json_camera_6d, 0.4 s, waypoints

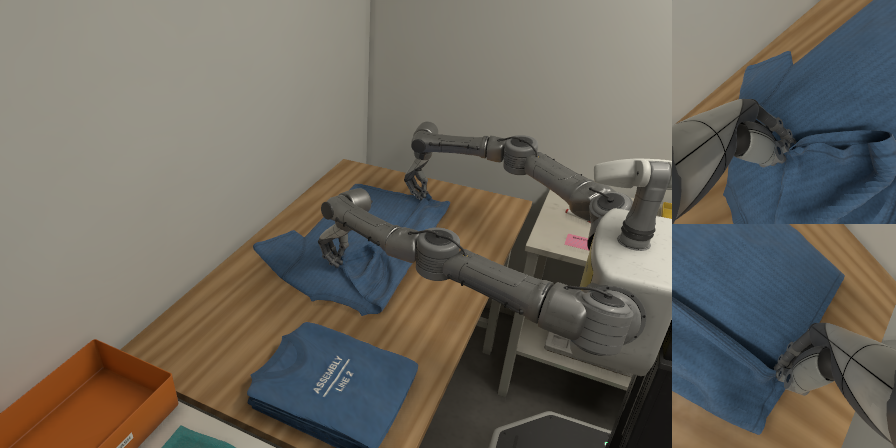R 327 -107 2102, 49 84 25, -75 26 60, 0, tips 19 54 130, 25 63 136, 7 59 135, -11 54 131. L 15 112 1761, 24 87 42, 86 1 -50, 0, tips 21 -62 127, 30 -65 137, 6 -47 130, -11 -51 131. Base. Camera 1073, -1 -84 -54
{"right": {"position": [0.327, -0.107, 2.102], "rotation": [-0.440, 0.483, -0.757, -0.753, 0.262, 0.604], "gripper": 0.000, "thumb": [0.019, 0.054, 0.130], "index": [0.025, 0.063, 0.136], "middle": [0.007, 0.059, 0.135], "ring": [-0.011, 0.054, 0.131]}, "left": {"position": [0.015, 0.112, 1.761], "rotation": [0.442, -0.484, 0.755, 0.864, 0.006, -0.503], "gripper": 0.000, "thumb": [0.021, -0.062, 0.127], "index": [0.030, -0.065, 0.137], "middle": [0.006, -0.047, 0.130], "ring": [-0.011, -0.051, 0.131]}, "base": [0.000, 0.000, 0.000]}

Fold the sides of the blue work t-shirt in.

{"right": {"position": [0.327, -0.107, 2.103], "rotation": [-0.440, 0.484, -0.756, -0.753, 0.260, 0.604], "gripper": 0.000, "thumb": [0.022, 0.080, 0.114], "index": [0.021, 0.037, 0.124], "middle": [0.006, 0.048, 0.129], "ring": [-0.011, 0.054, 0.131]}, "left": {"position": [0.015, 0.112, 1.761], "rotation": [0.447, -0.486, 0.751, 0.863, 0.014, -0.505], "gripper": 0.000, "thumb": [0.023, -0.083, 0.114], "index": [0.020, -0.035, 0.123], "middle": [0.006, -0.046, 0.130], "ring": [-0.011, -0.051, 0.131]}, "base": [0.000, 0.000, 0.000]}
